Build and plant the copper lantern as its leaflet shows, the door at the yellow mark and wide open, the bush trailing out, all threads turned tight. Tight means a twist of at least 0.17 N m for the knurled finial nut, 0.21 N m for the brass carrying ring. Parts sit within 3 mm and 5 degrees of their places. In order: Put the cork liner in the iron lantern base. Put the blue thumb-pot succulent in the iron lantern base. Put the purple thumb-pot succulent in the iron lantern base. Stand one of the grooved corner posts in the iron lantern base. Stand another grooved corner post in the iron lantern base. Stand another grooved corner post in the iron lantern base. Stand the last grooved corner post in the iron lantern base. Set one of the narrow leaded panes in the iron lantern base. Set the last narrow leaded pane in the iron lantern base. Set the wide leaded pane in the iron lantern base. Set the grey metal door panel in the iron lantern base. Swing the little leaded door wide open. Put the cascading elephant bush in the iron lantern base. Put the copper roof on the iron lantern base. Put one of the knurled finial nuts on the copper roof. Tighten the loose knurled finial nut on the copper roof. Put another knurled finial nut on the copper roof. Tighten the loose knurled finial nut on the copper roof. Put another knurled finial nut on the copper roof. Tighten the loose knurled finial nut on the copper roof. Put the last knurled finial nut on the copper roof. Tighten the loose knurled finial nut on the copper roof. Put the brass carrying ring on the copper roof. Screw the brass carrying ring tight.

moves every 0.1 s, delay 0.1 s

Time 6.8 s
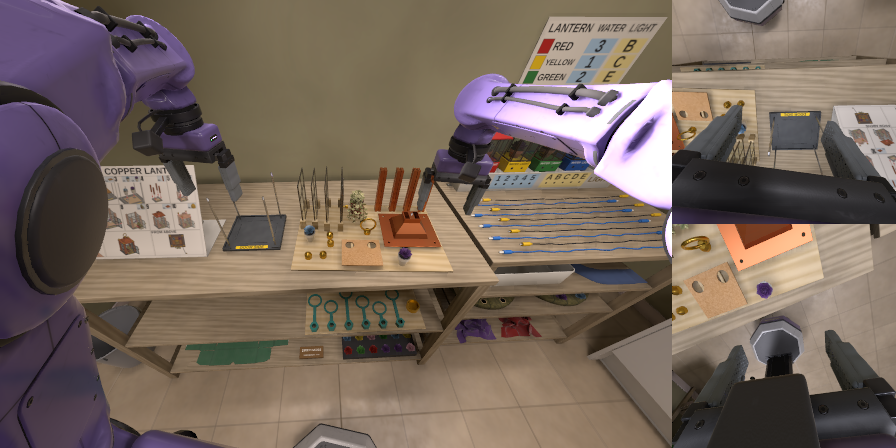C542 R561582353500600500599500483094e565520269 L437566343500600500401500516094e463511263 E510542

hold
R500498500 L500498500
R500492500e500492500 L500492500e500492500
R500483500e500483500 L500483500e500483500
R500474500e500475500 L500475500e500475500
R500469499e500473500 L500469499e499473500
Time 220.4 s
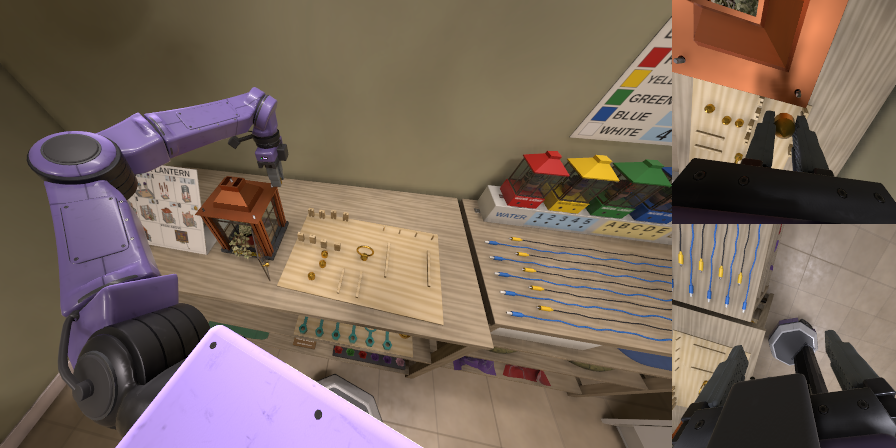C550 R652577271500600500533500406094e588509218 L452613389500600499500501600023e406552318 E526550

L454490516500443501500
L450493515500444501500
L446496514500444501500
L442500513500447500500
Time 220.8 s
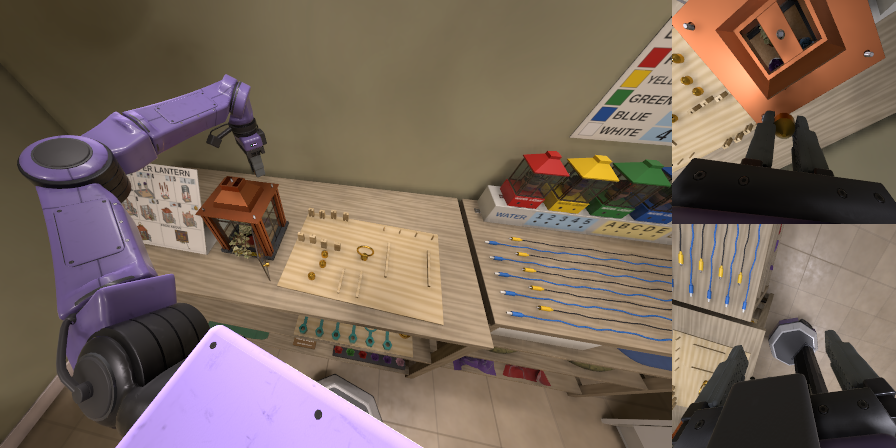C550 R652576271500600500533500406094e588509218 L436610394500600500435500576023e404553317 E526550

L441503512500452500500
L446505510500462500500
L457506508500474501500
L471507506500484501500
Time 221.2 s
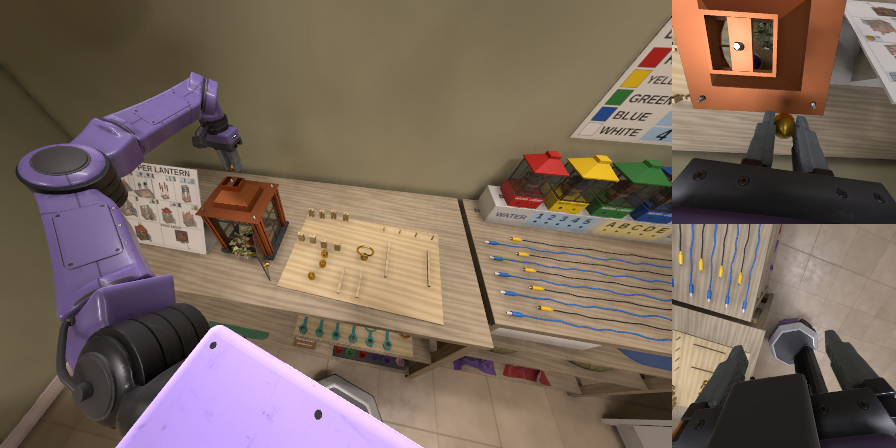C550 R652576271500600500533500406094e588509218 L415610399501600500403501525023e402556316 E526550

L484506503
L494505501501497500500
hold
L500501500
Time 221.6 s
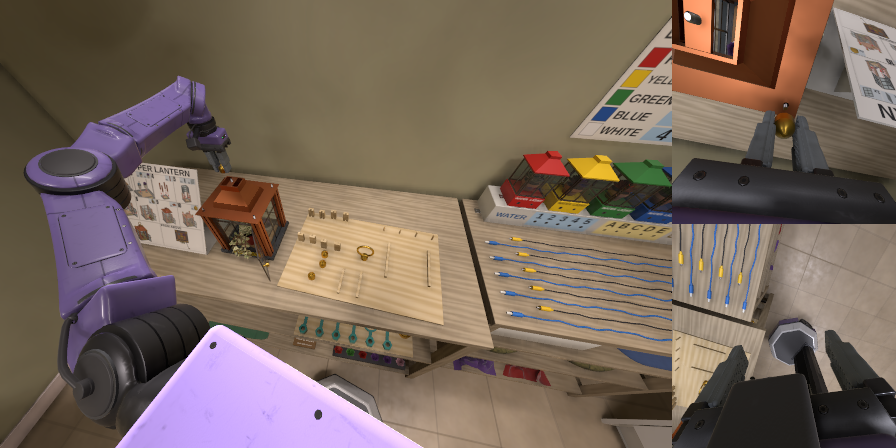C550 R652577271500600500533500406094e588509218 L407613400500600500401500511023e401557316 E526550

hold
hold
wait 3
L500501499
L500503498
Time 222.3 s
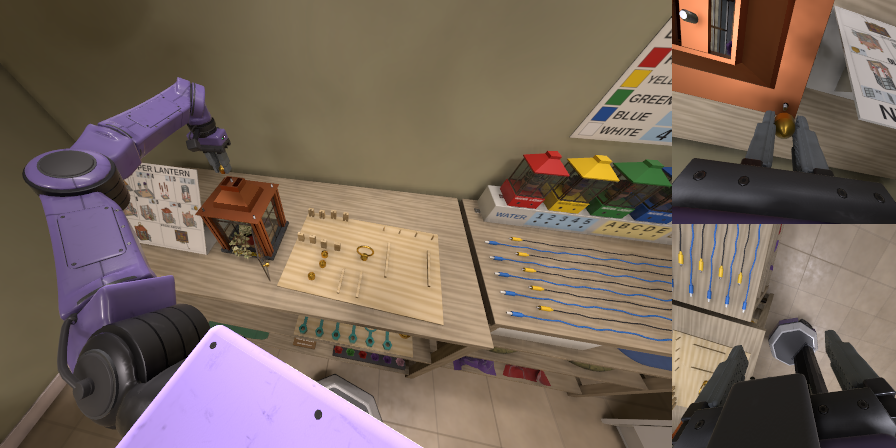C550 R652576271500600500533500406094e588509218 L407613400500600500401500511023e401557316 E526550

L500505498
L500505498
L500505498
L500505497
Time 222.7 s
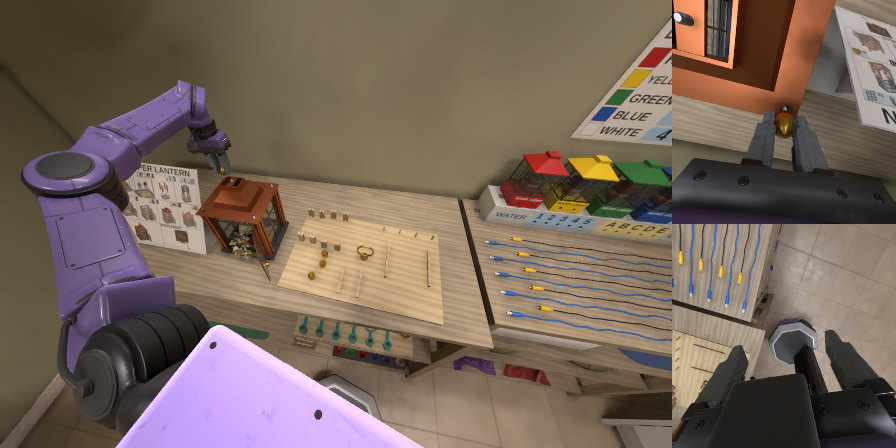C550 R652576271500600500533500406094e588509218 L407614400500600500401500511023e400558316 E526550

L500505497
L499505497
L499506498
L500506499
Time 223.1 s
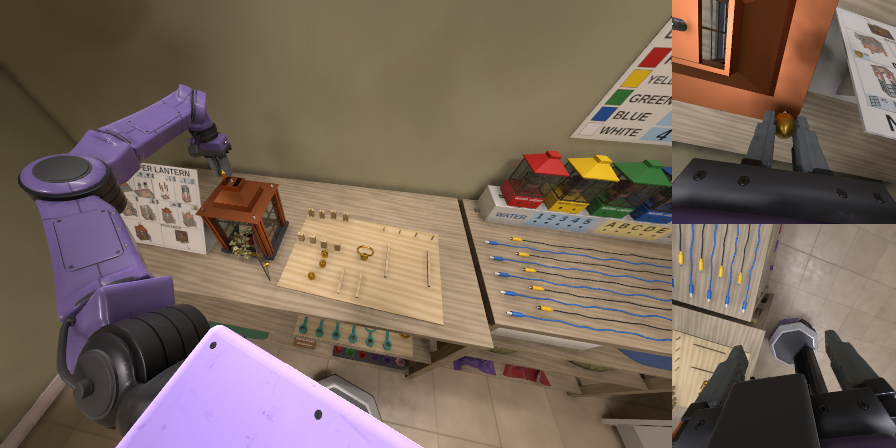C550 R652576271500600500533500406094e588509218 L407616399500600500401500511023e399559315 E526550

L500507500
L500506500
L500506500
L501506500
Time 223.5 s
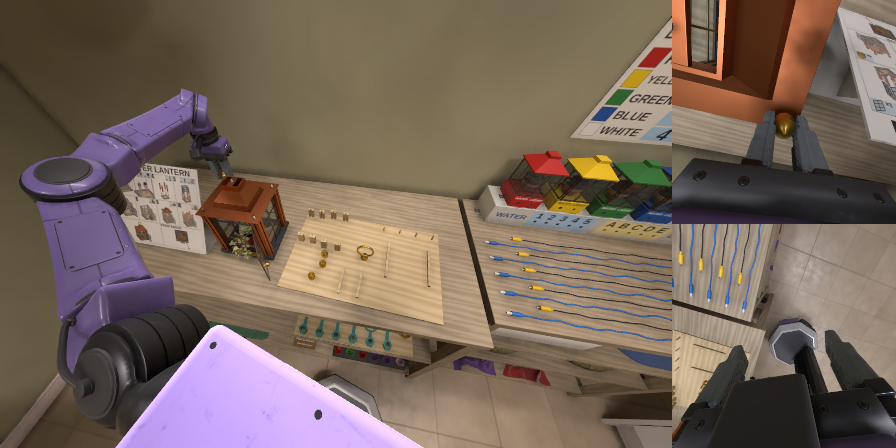C550 R652576271500600500533500406094e588509218 L407619399500600500401500511023e399560315 E526550

L500505499
hold
hold
L500502500499524500500
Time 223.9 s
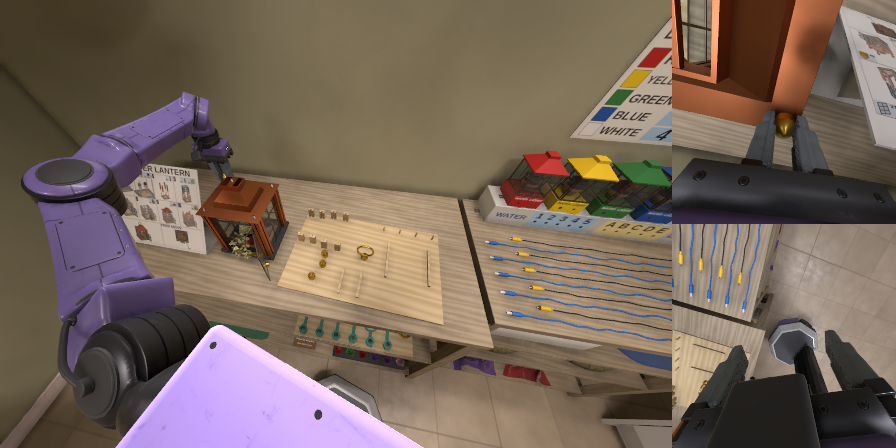C550 R652576271500600500533500406094e588509218 L407620399500600501401500511023e399560315 E526550

L500502500499547500500
L501502500500565500500
L500502500500568500500
L500502500500570501500
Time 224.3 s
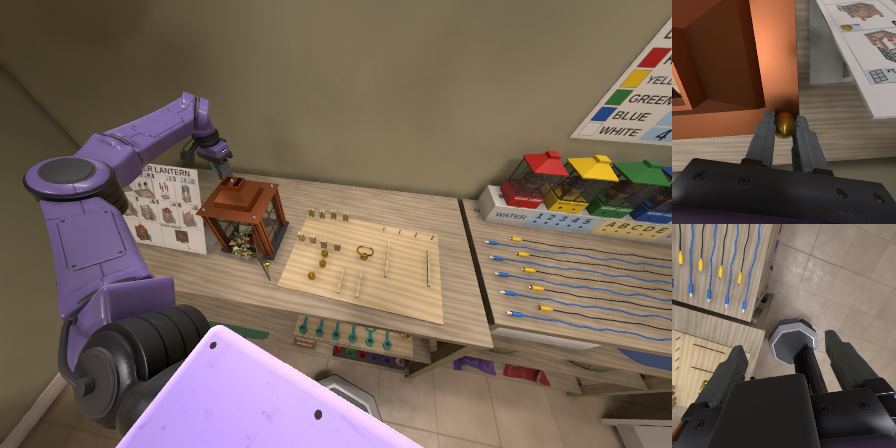C550 R652577271500600500533500406094e588509218 L407620399501600500415500553023e399560316 E526550

L500501500500570501500
L500501500500570501500
L500501500500569500500
L500501500500570500500
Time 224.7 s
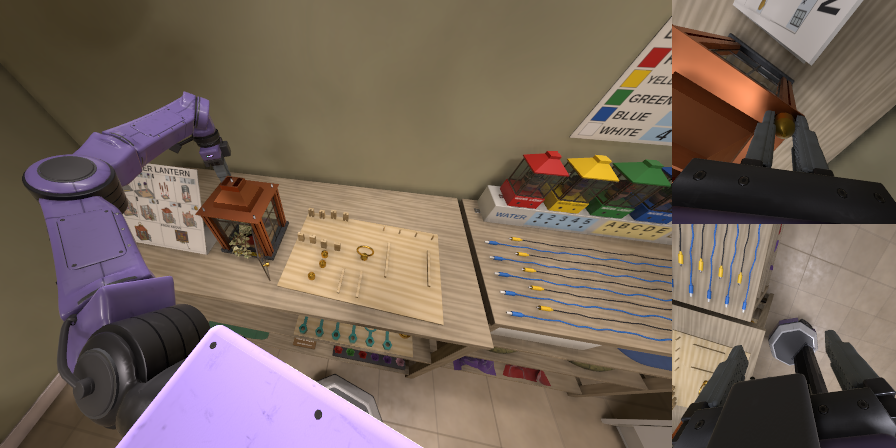C550 R652577271500600500533500406094e588509218 L407620399500600500484500599023e400559316 E526550

L500501500500570500500
L500501500500570500500
L500501500500569500500
L500501500500569500500
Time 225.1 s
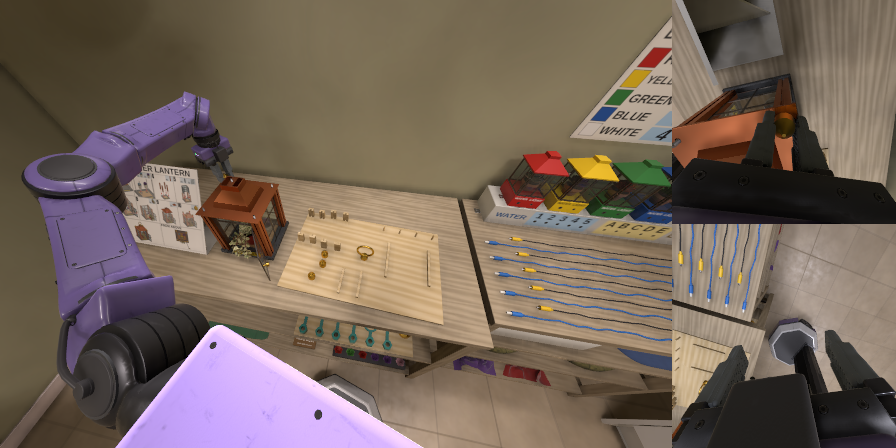C550 R652576271500600500533500406094e588509218 L407620399500600499564501577023e400559316 E526550

L500501500500569500500
L500501500500569500500
L500501500500569500500
L500501500500569500500
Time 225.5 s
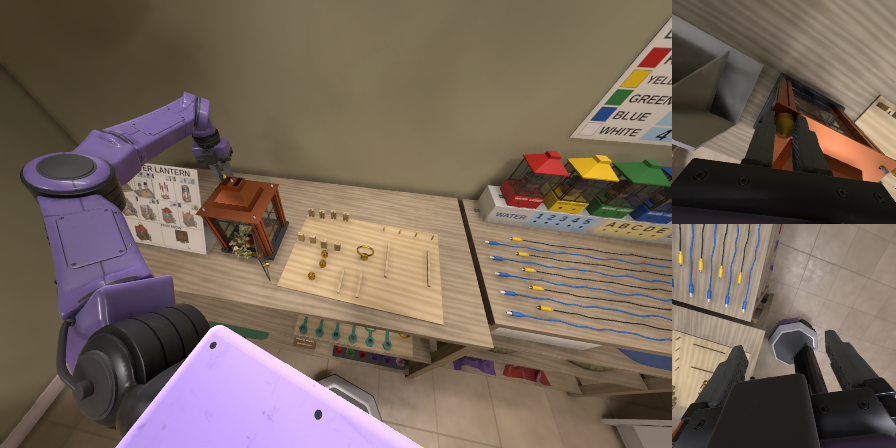C550 R652576271500600500533500406094e588509218 L407620399500600500600500502023e400558316 E526550

L500501500500570500500
L500501500500570500500
L500501500500569500500
L500501500500569500500
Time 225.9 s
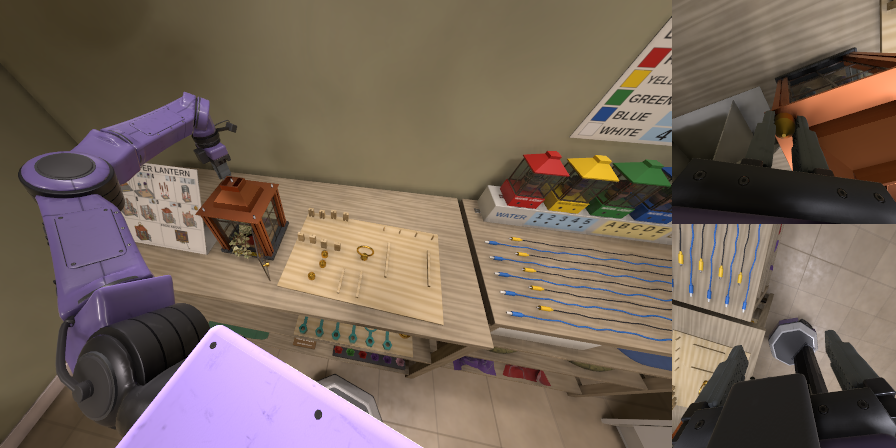C550 R652576271500600500533500406094e588509218 L407620399500600500567500426023e400558315 E526550

L501501501500569500500
L501501501500569500500
L501501500500569500500
L501501500500569500500
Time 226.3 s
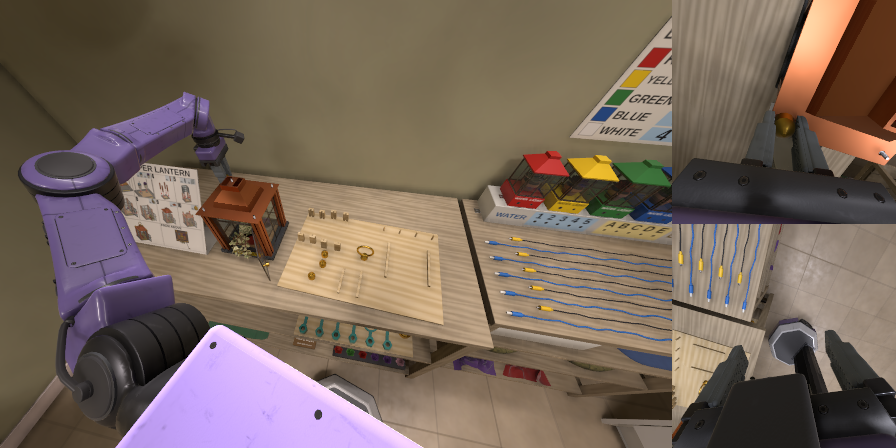C550 R652576271500600500533500406094e588509218 L407620399500600500488500401023e400557316 E526550

L501501500500565500500
L500501500500546500500
hold
hold
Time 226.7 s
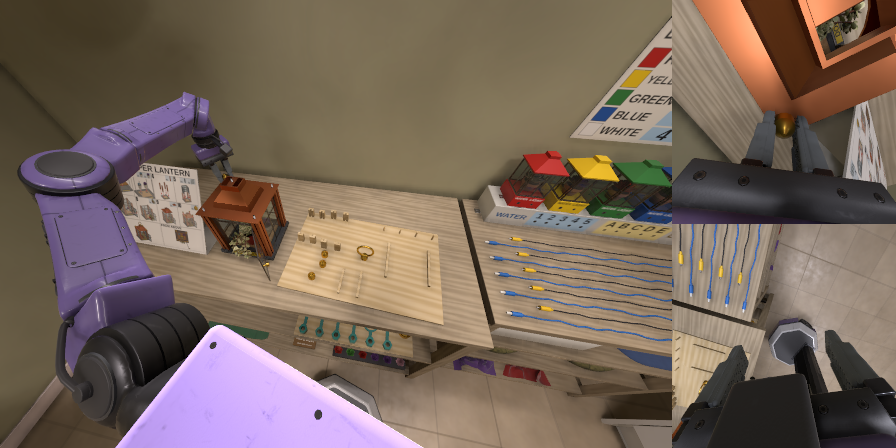C550 R652576271500600500533500406094e588509218 L407620399500600500422500437023e400557315 E526550

hold
hold
L500500500500475500510
L500499500500451500507
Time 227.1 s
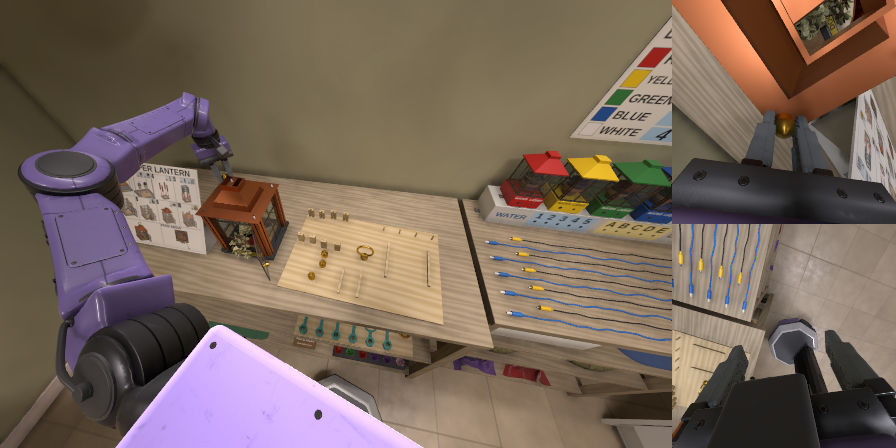C550 R652576271500600500533500406094e588509218 L407620399500600500419500442023e400557315 E526550

L500498500500433500500
L500497500500429500500
L500496500500428500500
L500495500500428500500
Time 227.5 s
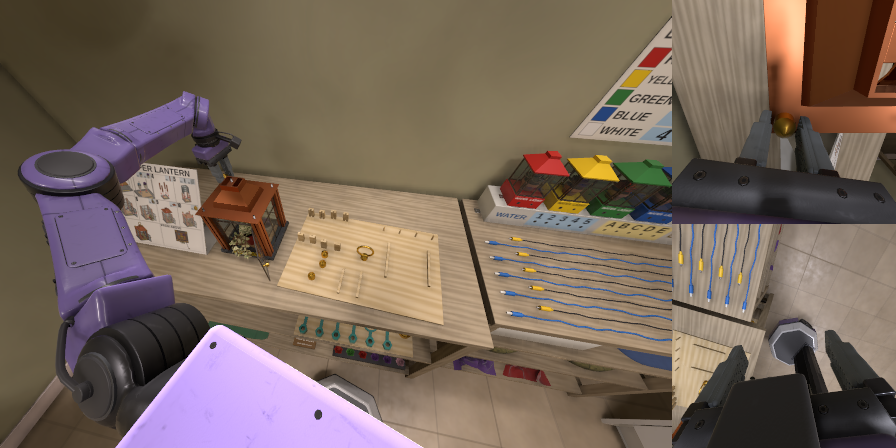C550 R652576271500600500533500406094e588509218 L407620399500600500474500403030e400557315 E526550

L500495500500428500500
L500496500500428500500
L500497500501428500500
L500499500501429500500
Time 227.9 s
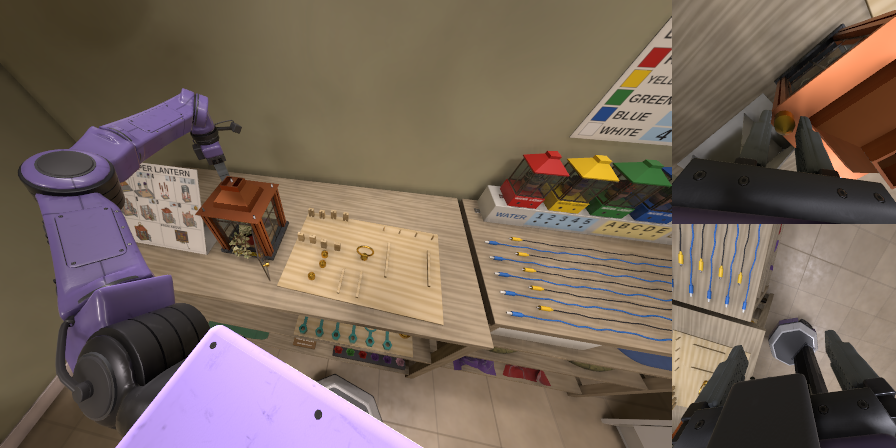C550 R652576271500600500533500406094e588509218 L407618399500600500559500419030e400557315 E526550

L500499500500429500500
L501500499500429500500
L501500500500428500500
L501500500500428500500
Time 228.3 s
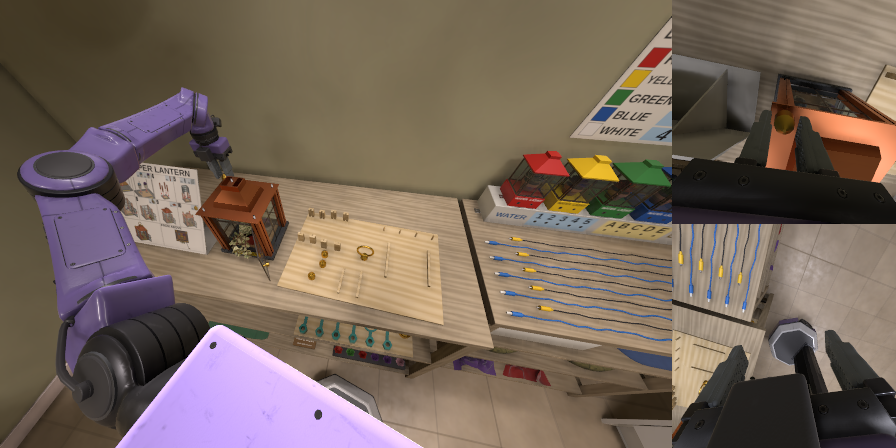C550 R652576271500600500533500406094e588509218 L407618399500600500600500494030e400558315 E526550

L500500500500428500500
L500500500500428500500
L500500500500428500500
L500499500500428500500
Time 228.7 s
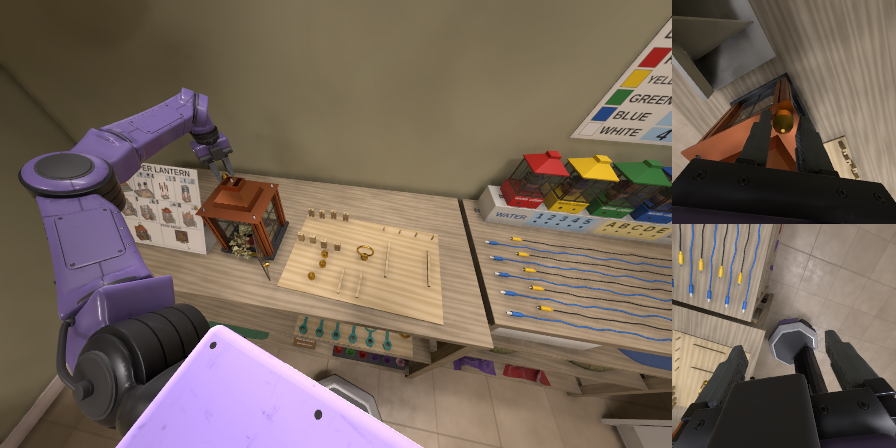C550 R652576271500600500533500406094e588509218 L407618399500600500568500574030e400558315 E526550

L500499500500429500500
L500500500500429500500
L500500500500429500500
L499500500500428500500
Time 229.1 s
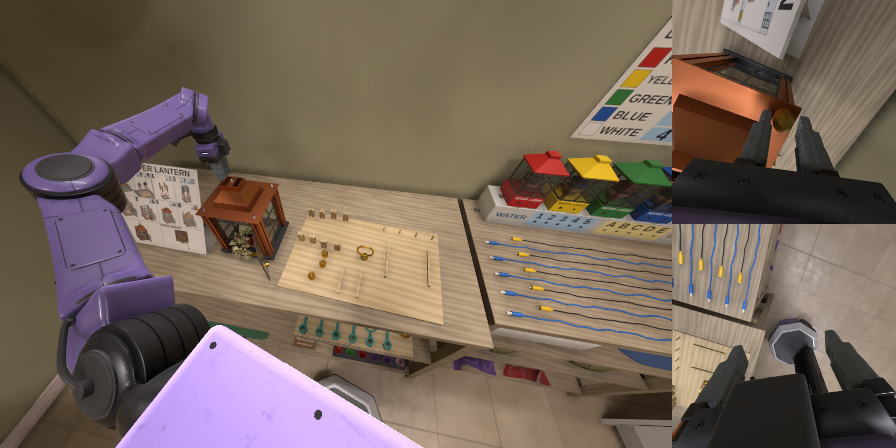C550 R652576271500600500533500406094e588509218 L407618399500600500486500599030e400559315 E526550

L499501500500428500500
L500503500500428499500
L500505499500428499500
L500506499500432500500
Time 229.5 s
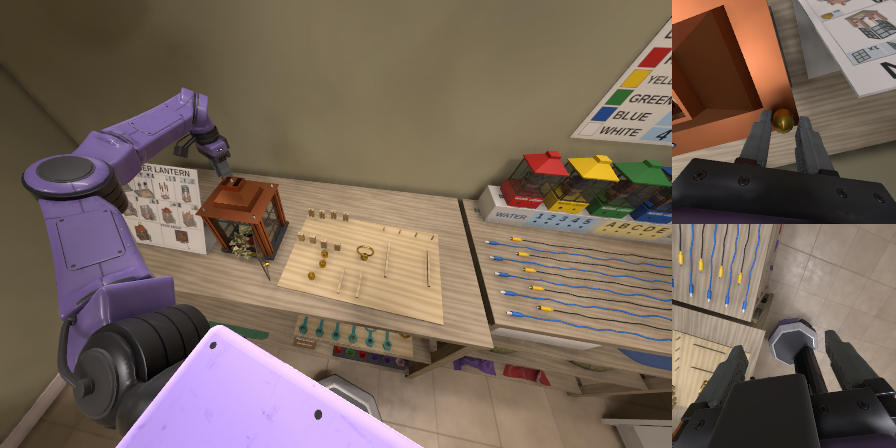C550 R652576271500600500533500406094e588509218 L407618399500600500414500551030e399559315 E526550

L500505499500453500500
L500503500500477500500
hold
L500500500500499500500
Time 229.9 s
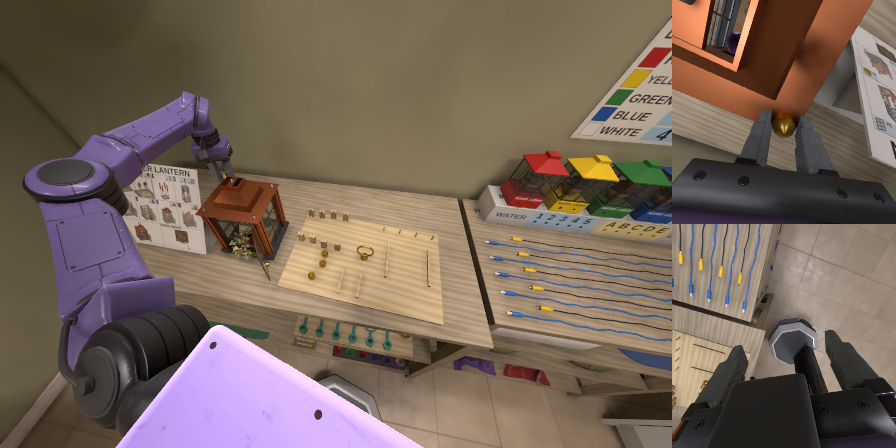C550 R652576271500600500533500406094e588509218 L407620399500600500400500491030e399561315 E526550

hold
hold
L500500500500525500470
L501500500500550500500
L501500500500567500500
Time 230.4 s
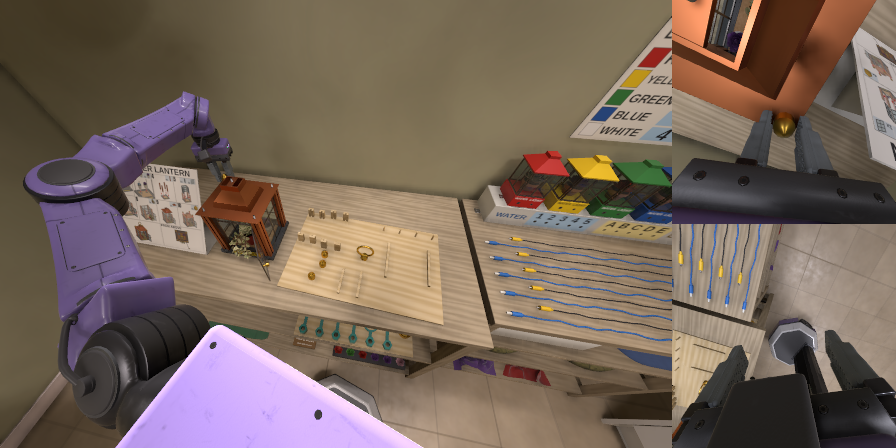C550 R652576271500600500533500406094e588509218 L407620399500600500400500496024e399561315 E526550

L501500500500571500500
L500500500500571500500
L500500500500572500500
L500500500500572500500
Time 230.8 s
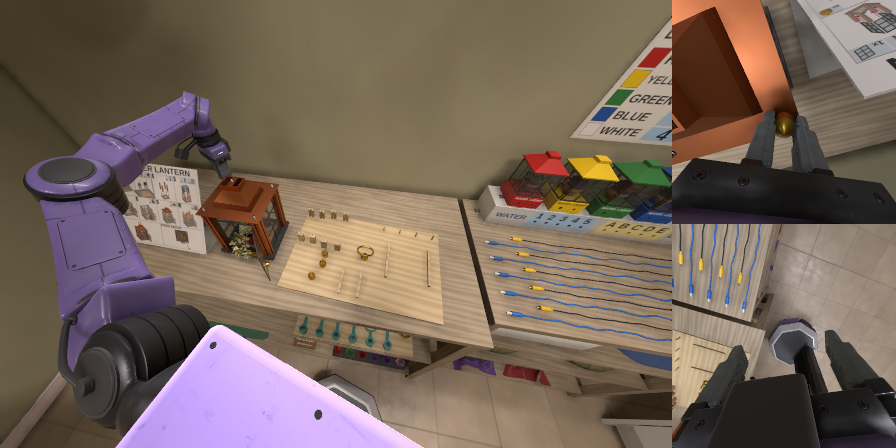C550 R652576271500600500533500406094e588509218 L407620399500600500431500572023e399560316 E526550

L500500500500569500500
L500500500500555500500
L500500500500540500500
L500500500500529500500
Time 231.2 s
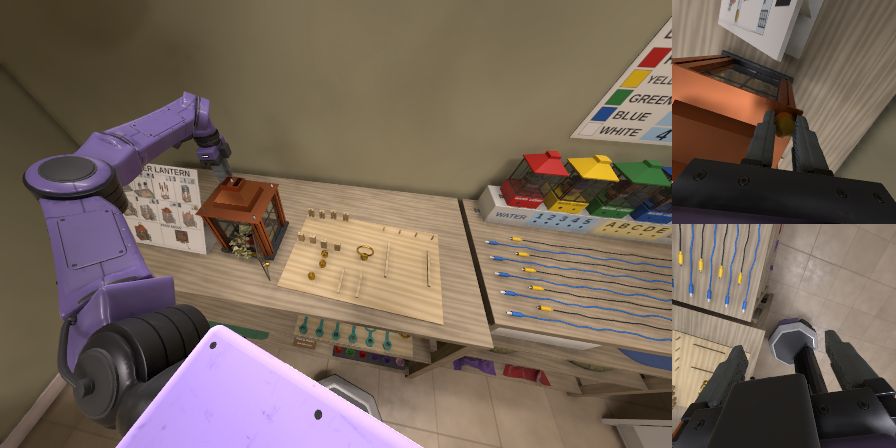C550 R652576271500600500533500406094e588509218 L407620399500600499507501600023e400559316 E526550

L500500500500525500500
L500500500500523500500
L500500500500526500500
L500500500500540500500
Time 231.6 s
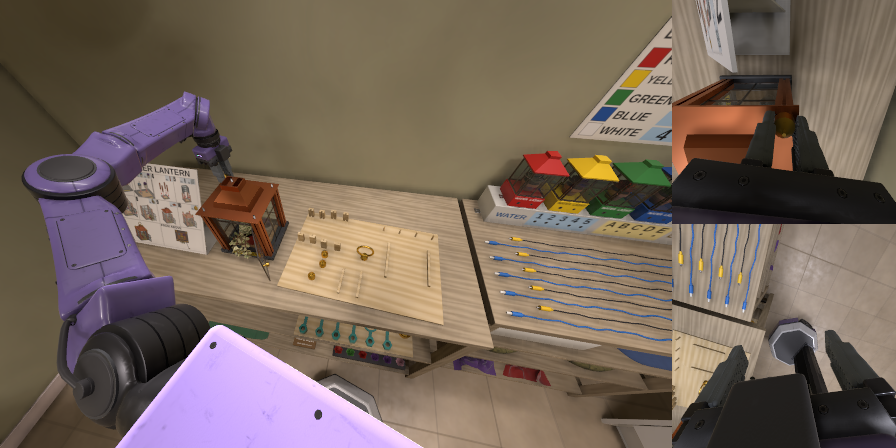C550 R652576271500600500533500406094e588509218 L407620399500600499540501592023e400559315 E526550

L500500500500556500500
L500500500500567500500
L500500500500571500500
L500500500500571500500
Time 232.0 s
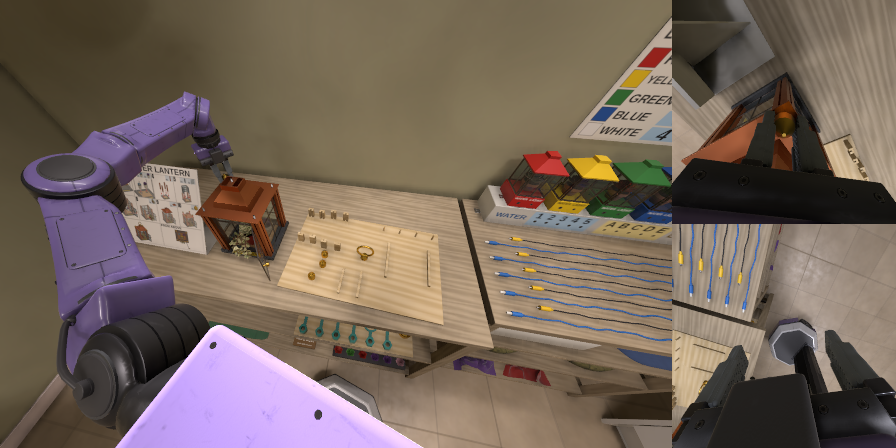C550 R652576271500600500533500406094e588509218 L407620398500600500585501553023e400559315 E526550

L500500500500571500500
L500500500500572500500
L500500500500569500500
L500500500500556500500
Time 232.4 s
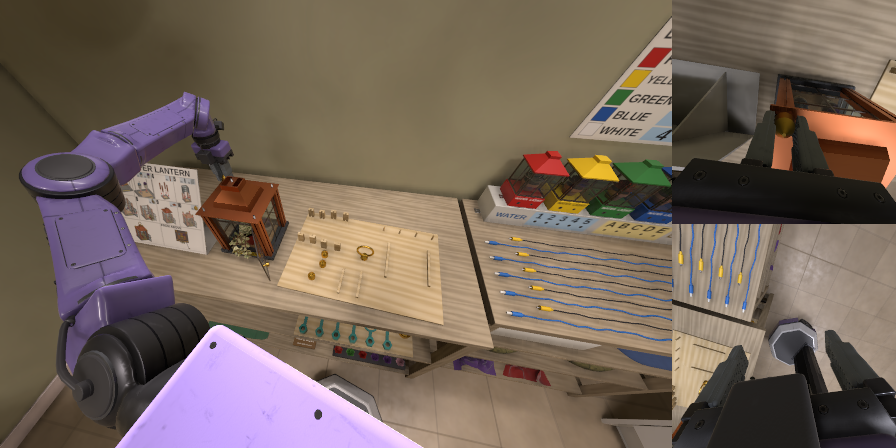C550 R652576271500600500533500406094e588509218 L407620398499600500595500468023e400558315 E526550

L500499500500540500500
L501499500500529500500
L501499500500524500500
L501499500500523500500
